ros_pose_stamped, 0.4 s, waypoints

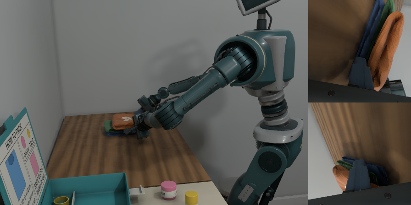R 703 -53 39, 64 48 -61, -49 -36 -80, 0. L 593 105 26, 71 -49 -50, 41 -29 87, 0. Base. Camera -339 1463 579, 50 -83 -24, -86 -51 -3
right_pose: {position: {x: 0.7034, y: -0.0529, z: 0.0389}, orientation: {x: -0.799, y: 0.405, z: -0.198, w: 0.398}}
right_gripper: {position: 0.0000}
left_pose: {position: {x: 0.5932, y: 0.1050, z: 0.0256}, orientation: {x: 0.767, y: 0.400, z: 0.233, w: 0.444}}
left_gripper: {position: 0.0000}
base: {forward: 0.0000, left: 0.0000, turn_left: 0.000}

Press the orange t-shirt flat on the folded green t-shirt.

right_pose: {position: {x: 0.6997, y: -0.0507, z: 0.0379}, orientation: {x: -0.799, y: 0.407, z: -0.194, w: 0.398}}
left_pose: {position: {x: 0.5941, y: 0.1032, z: 0.0266}, orientation: {x: 0.769, y: 0.397, z: 0.232, w: 0.443}}
left_gripper: {position: 0.0014}
